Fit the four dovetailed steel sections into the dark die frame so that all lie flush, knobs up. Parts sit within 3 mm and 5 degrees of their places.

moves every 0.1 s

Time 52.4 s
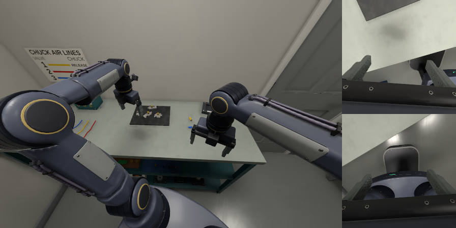C544 R534601307500600500590500456110e583540245 L448605362500600500590500456110e438538284 E526544

R500499498 L500499498
B500500502
B500499506
R500500499 B500499513
B501498520
L500499499 B501498527
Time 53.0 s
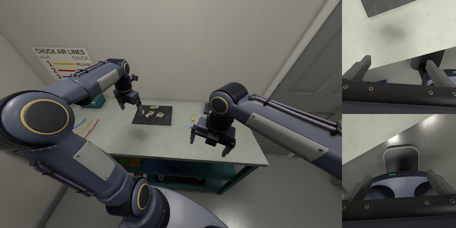C544 R534601307500600500590500456110e583540246 L448605361500600500590500456110e438538284 E526544

B501497534
B501497540
R500499498 B501496546
B502495552
B502495558
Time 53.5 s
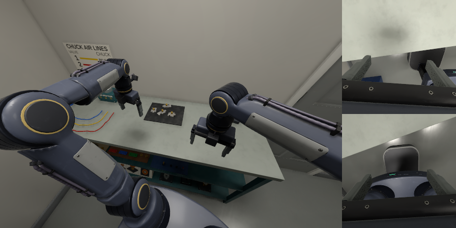C544 R534601307500600500590500456110e583540245 L448605362500600500590500456110e438538284 E526544

B502495563
B502494567
B502494571
B502493577
B502493580
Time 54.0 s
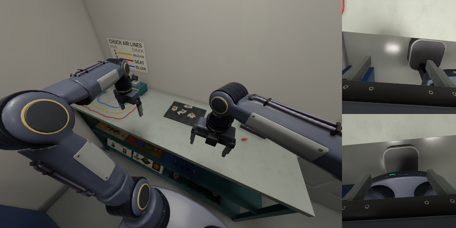C544 R534601307500600500590500456110e583540245 L448605362500600500590500456110e438538284 E526544

B503493581
B503493585
B503493587
B503492589
B503492589
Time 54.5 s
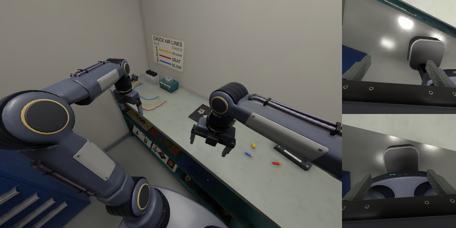C544 R534601307500600500590500456110e583540245 L448605362500600500590500456110e438538284 E526544

B503493588
B503493588
B503493586
B503492588
B502492586
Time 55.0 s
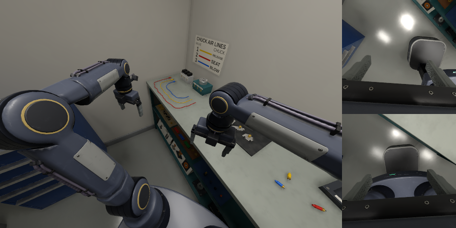C544 R534601307500600500590500456110e583540245 L448605362500600500590500456110e438538284 E526544

B502493584
B503494580
B503494575
B502493573
B502494567
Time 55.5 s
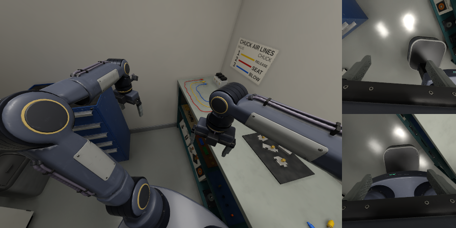C544 R534601307500600500590500456110e583540245 L448605362500600500590500456110e438538284 E526544

B502495563
B502495558
B501495554
B501496547
B501497540
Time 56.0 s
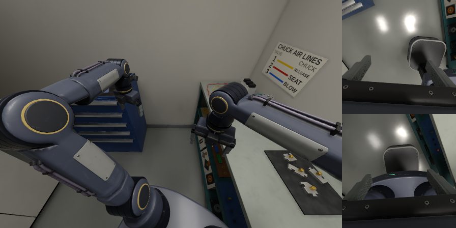C544 R534601307500600500590500456110e583540246 L448605362500600500590500456110e438538284 E526544

B501497533
B501497528
B501498521
B501499514
B500500507
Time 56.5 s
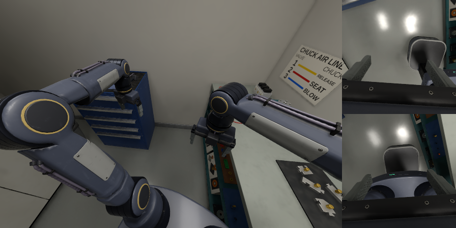C544 R534601307500600500590500456110e583540246 L448605362500600500590500456110e438538284 E526544

hold
hold
hold
hold
E497500
E483500
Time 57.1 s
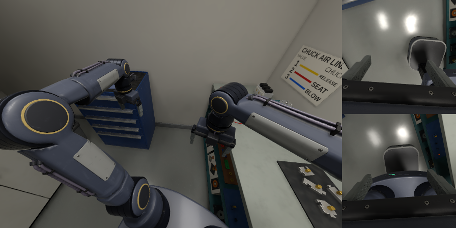C544 R534601307500600500590500456110e583540246 L447605362500600500590500456110e438538284 E526544

E458500
E426501
E395501
E368501
E348501
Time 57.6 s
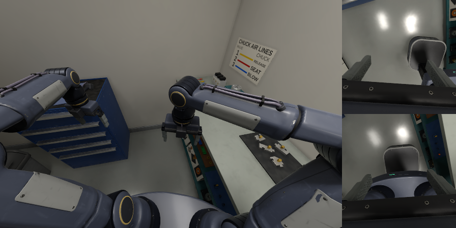C544 R502601314500600500600500494110e571540276 L402605332500600500600500494110e422538257 E504544

E337501
E333501
E338501
E350501
E372501
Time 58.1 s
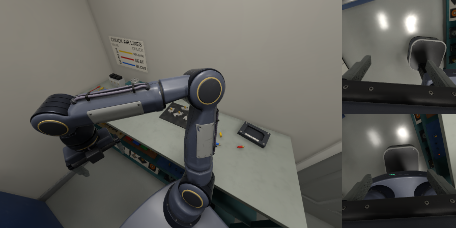C545 R438601288500600500571500571110e512539314 L358605224500600500571500571110e428538190 E455545

E401501
E434501
hold
hold
hold
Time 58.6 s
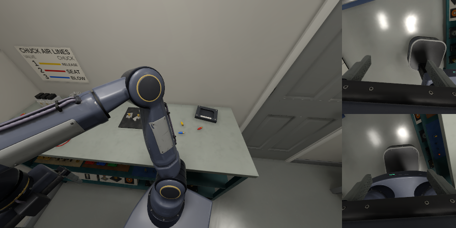C545 R422601263500600500541500591110e481539313 L369604174500600500541500591110e447537167 E434545

hold
hold
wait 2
R504502508500500500460
R506505518500500500460
R509508531500501500460
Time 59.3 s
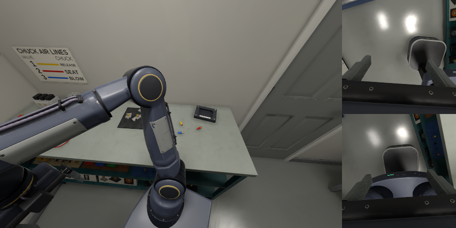C545 R422602266500600500541500591105e484539314 L370605174500600500541500591110e447537167 E434545

R512511541500502500460
R514514549500503500460
R515516553500504500464
R515515554500504500500
R515515555500504500500
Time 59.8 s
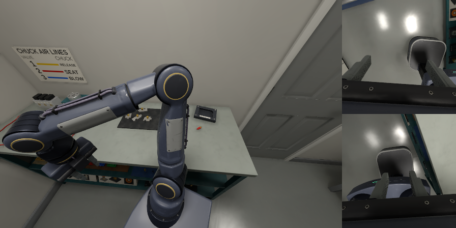C545 R428610290500600499546500589040e501538315 L370604174500600500541500591110e447537167 E434545

R515515554501504500500
R514516554501504500500
R514516554501504500500
R515516554500504500500
R515515553500504500500
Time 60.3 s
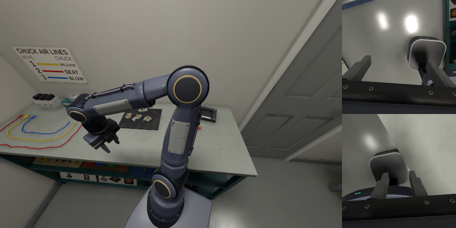C545 R435618318500600499552500586040e510538312 L370604174500600500541500591110e447537167 E434545

R514515554501504500500
R514516555501504500500
R515516554501504500500
R514516553501504500500
R514516554501504500500
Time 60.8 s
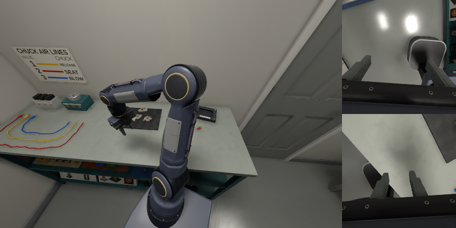C545 R442626346500600499558500582040e508538315 L370604174500600500541500591110e447537167 E434545

R514515553501504500500
R514515553501504501500
R514516554500504501500
R514516553500504500500
R514516553501504500500
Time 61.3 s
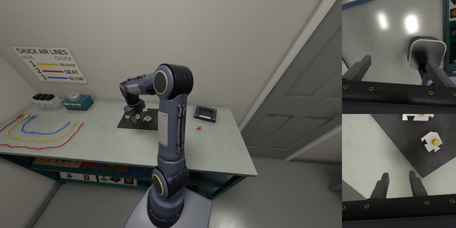C545 R449635374500600499563501577040e500543325 L370604174500600500541500591110e447537167 E434545

R514515551501504500500e490517528
R513514547501503500500
R511512541501503500500
R508509531
R507508525
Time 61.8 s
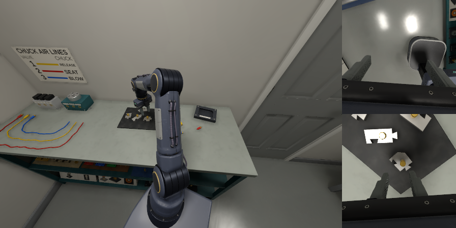C545 R455642396500600500567500574040e496551338 L370604174500600500541500591110e447537166 E434545

R504508514
R502508505
hold
hold
R500499499
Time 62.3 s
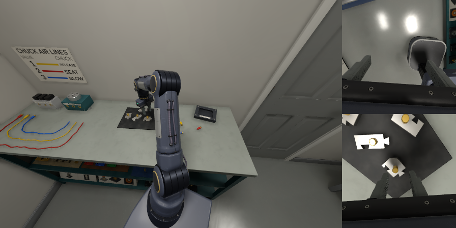C545 R456645401500600500567500574040e495553341 L370604174500600500541500591110e447537166 E434545

hold
hold
hold
R501499498
R501498498
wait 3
R500506497
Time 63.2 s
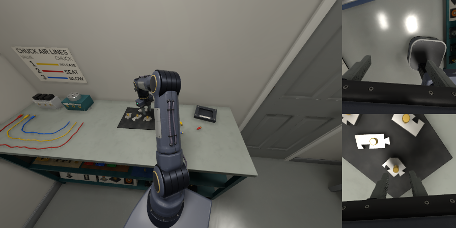C545 R456645400500600500567500574040e495553340 L370604174500600500541500591110e447537166 E434545

R499513495
R499517494
R499517495
R500518496
R500518498
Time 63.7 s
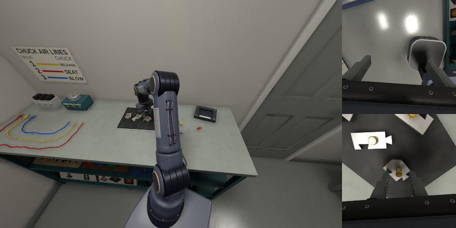C545 R455653398500600500567500574040e493555342 L370604174500600500541500591110e447537166 E434545

R501515499
R501509500
R501504500
hold
hold
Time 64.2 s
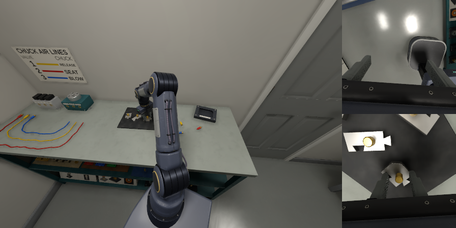C545 R455658398500600500567500574040e493557344 L370604174500600500541500591110e447537166 E434545

hold
R501499499500500500460
hold
hold
hold
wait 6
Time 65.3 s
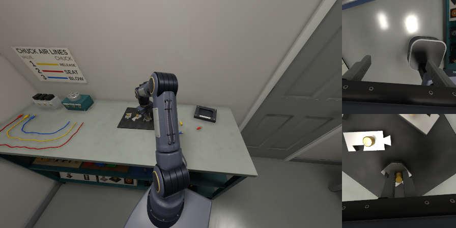C545 R455658398500600500567500574014e493557344 L370604174500600500541500591110e447537166 E434545

R500491499
R501482499
R503471500500501500500
R508466500500502500500
R521467502500507500500
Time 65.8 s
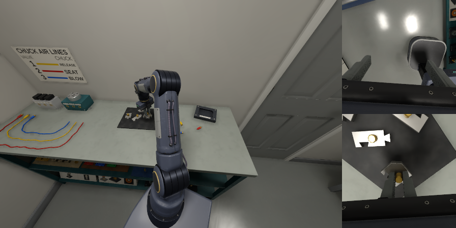C545 R458647398500600500569500572014e495553340 L370604174500600500541500591110e447537166 E434545

R535472504500513500500
R547481505500519501500
R553487505500522500500
R555492505500524500500
R556494506500525500500
